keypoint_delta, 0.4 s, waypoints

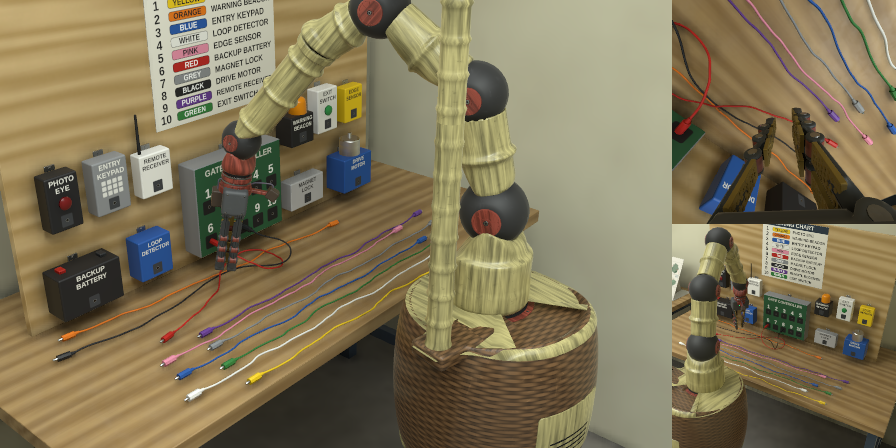R -242 849 1599, -17 98 -1, 14 1 -99, 23. Base. Camera 1733, 0 43 90, 100 0 0

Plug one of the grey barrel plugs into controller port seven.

R496499423483500495539500474 B500500500
